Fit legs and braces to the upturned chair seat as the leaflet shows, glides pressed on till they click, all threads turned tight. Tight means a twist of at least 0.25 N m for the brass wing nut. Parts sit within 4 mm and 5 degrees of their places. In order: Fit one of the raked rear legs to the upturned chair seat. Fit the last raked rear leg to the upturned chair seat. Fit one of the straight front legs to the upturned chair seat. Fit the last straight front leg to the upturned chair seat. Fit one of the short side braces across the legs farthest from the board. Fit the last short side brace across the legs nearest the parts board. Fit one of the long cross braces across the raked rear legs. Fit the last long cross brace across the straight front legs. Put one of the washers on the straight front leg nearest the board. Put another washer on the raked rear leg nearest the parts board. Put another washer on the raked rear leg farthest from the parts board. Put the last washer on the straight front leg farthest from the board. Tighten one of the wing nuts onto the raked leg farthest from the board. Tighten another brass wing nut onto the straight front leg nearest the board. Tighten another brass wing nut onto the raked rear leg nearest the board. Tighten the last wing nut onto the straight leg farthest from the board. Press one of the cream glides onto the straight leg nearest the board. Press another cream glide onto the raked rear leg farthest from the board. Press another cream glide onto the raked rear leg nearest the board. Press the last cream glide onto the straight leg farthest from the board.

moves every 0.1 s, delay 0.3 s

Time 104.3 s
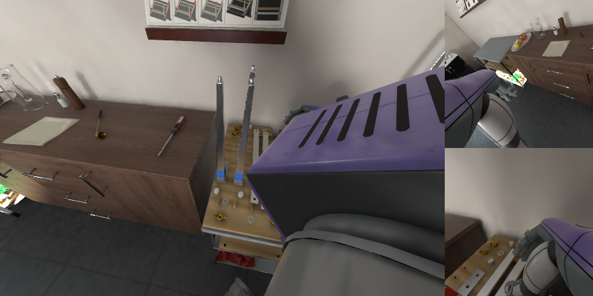C545 R567590374433574493489499599041t515519625i524575625m506575626r490540566e600572281 L371484207500600500576500435096t515512623i521394624m504394625r487393622e429481148 E450545

R457504506500471499500
R459506504500471499500
R462507502500472500500
R467509500500474500500
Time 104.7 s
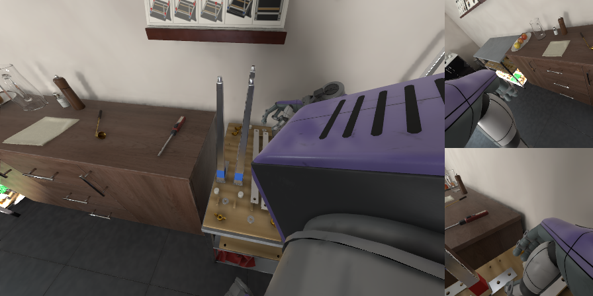C545 R547590376442574466448499586041t515519625i524575625m506575626r490540566e594567301 L371484207500600500576500435096t515512623i521394624m504394625r487393622e429481148 E450545

R472510499500475499500
R477514495501476499500
R480517492501476500500
R484518487500480500500
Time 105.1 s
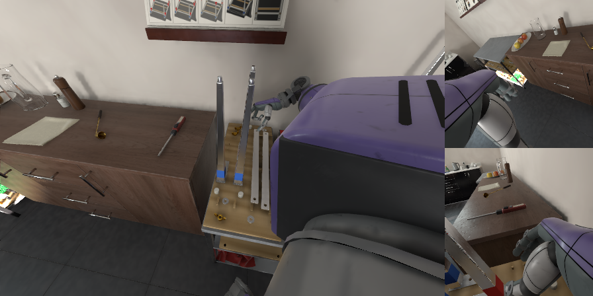C545 R532593376461574445418500557041t515519625i524575625m506575626r490540566e583559319 L371484207500600500576500435096t515512623i521394624m504394625r487393622e429481148 E450545

R489515485500485500500
R495511488500491500500
hold
hold
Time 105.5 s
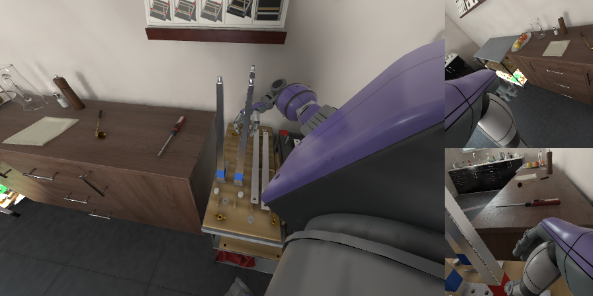C545 R525599373482574435404500527041t515519625i524575625m506575626r490540566e568559328 L371484207500600500576500435096t515512623i521394624m504394625r487393622e429481148 E450545

hold
R498501493501500499500
R496502487501499499500
R496503485
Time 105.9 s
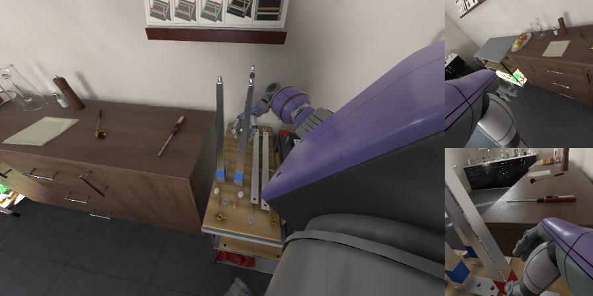C545 R523602370487574434402500519041t515519625i524575625m506575626r490540566e566561328 L371484207500600500576500435096t515512623i521394624m504394625r487393622e429481148 E450545

R497503486
R498503487
R498502489
R499501493
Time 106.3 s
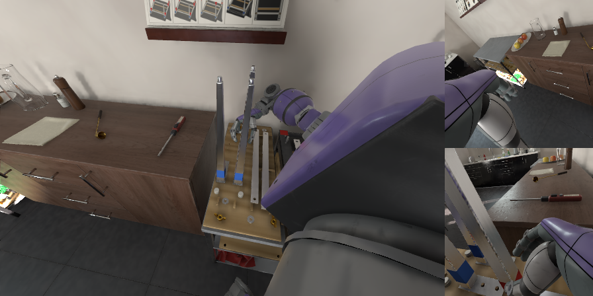C545 R522603366488575435402501518041t515519625i524575625m506575626r490540566e571562325 L371484207500600500576500435096t515512623i521394624m504394625r487393622e429481148 E450545

R500501496
R500501498
hold
hold
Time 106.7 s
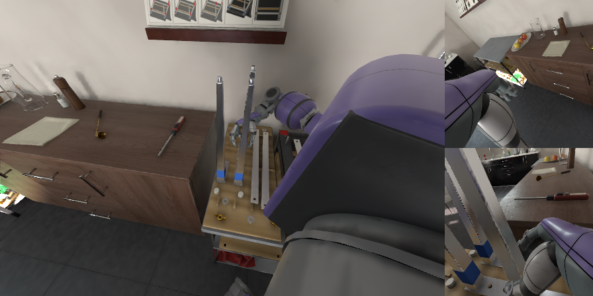C545 R521604361488575435402501518041t515519625i524575625m506575626r490540566e576563322 L371484207500600500576500435096t515512623i521394624m504394625r487393622e429481148 E450545

hold
Rt500506500i500495500m500494500
hold
Rt500506500i500495500m500494500
Rt500505500i500495500m500494500
Rt500505500i500495500m500494500
